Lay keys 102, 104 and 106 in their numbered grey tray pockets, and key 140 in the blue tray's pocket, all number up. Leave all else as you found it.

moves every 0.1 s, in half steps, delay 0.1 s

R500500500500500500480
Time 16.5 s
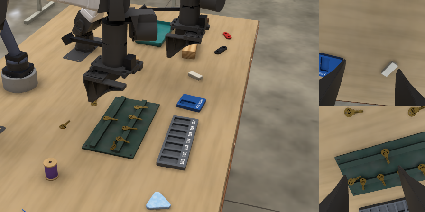C533 R466644485500600501534499594075 L514644547500600500534501594075

R491504505499494498500
R479510513499486498474
R468516518499474496500
R462520520498464492480
R460520520498458492500
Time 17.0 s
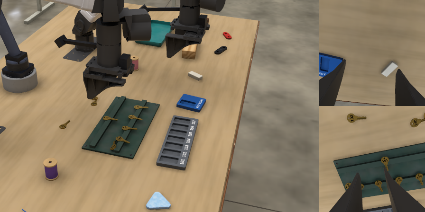C533 R461646487502600500523499597025 L514644547500600500534501594075

R460520520498458492500
R461518522500456492500
R459516523499456490500
R460516520502456491500
R459518518502458491500
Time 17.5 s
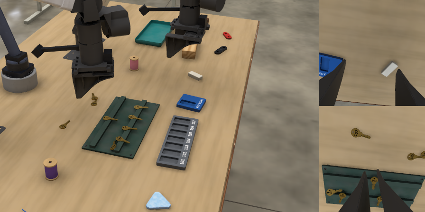C533 R452650493509600501488500599016 L514644547500600499534501594075

R461520518502462491500
R464518519500468494500
R475512514501476496500
hold
R496502501
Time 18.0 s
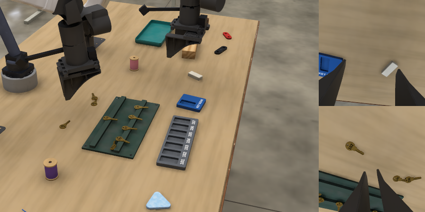C533 R444654496513599505463500593016 L514644547500600500534501594075

hold
hold
R499502498500494500500
R501508496500486500500
R502512491498476501500
R502514491499468502500
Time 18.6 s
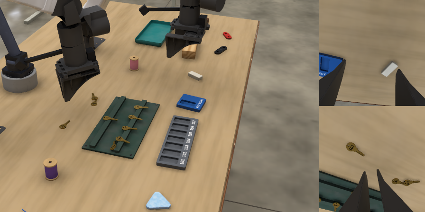C533 R444655496512599506457500590016 L514644547500600500534501594075

R501514489499462502500
R499514490499460502500
R499514490499460502500
R502514491499460502500
R502516491497460503500
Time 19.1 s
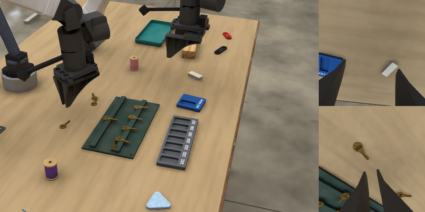C533 R444658493508599507432500573016 L514644547500600499534501594075

R501516489497460503500
R500516487499462502500
R502516491499462502500
R500516494498468501500
R501514496498478501500
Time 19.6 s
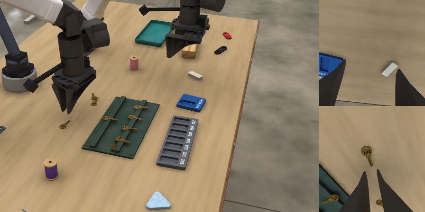C533 R444662491504600507413500549016 L514644547500600499534501594075

R499510496
R500506500500494500500
hold
hold
R500502500
R500510500
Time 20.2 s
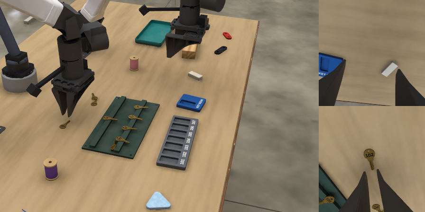C533 R444663491504600507409501542016 L514644547500600499534501594075

R501520502498500501500
R501526502
R500528500
R500524500
R500516500499498498500
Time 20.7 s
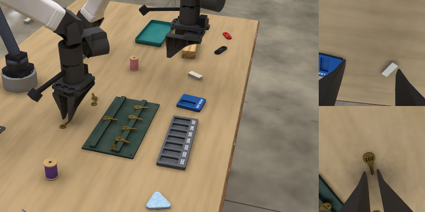C533 R444668491503600506409501542016 L514644547500600499534501594075

hold
hold
R500502500
hold
R500502500500500500490
hold
